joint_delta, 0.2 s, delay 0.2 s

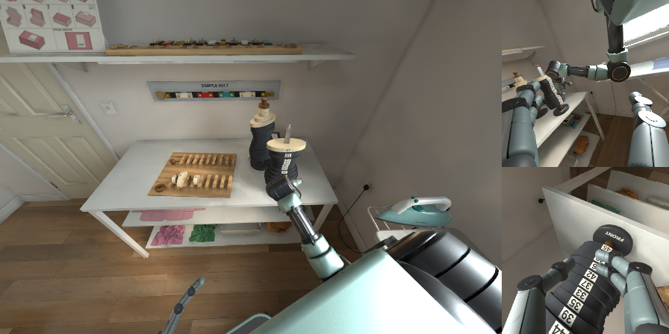R joints 1 11 115 -26 -89 -88, 494 -418 193, 39 -59 -70, 23 80 -55, 29, tips 0 -23 145, 12 23 147, -12 23 147. L joints -50 6 138 -82 77 154, 195 17 309, 15 -99 5, -90 -16 -40, 126, tips 0 75 145, 12 -74 147, -12 -74 147. Torso joints 797. Base. Head -26 43. Camera 125 -37 784, 66 -32 -68, -44 -90 0

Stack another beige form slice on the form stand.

R603454378565433590501t500500500i500500500m500500500
